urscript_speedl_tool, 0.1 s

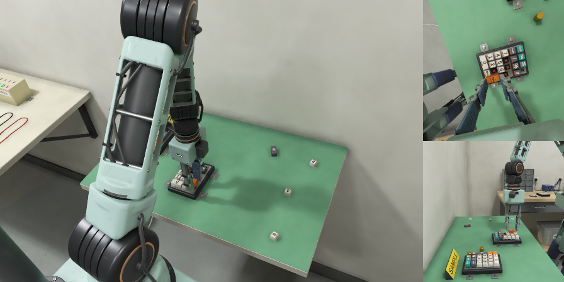R -131 789 678, -5 100 3, 45 0 89, 34. Base. Camera 847, -7 69 73, 100 10 0

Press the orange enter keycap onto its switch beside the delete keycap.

speedl(in_tool([0.000, 0.005, 0.040, 0.00, 0.00, 0.00]), a=5)
rq_move(207)
set_base([0.000, 0.000, 0.00])
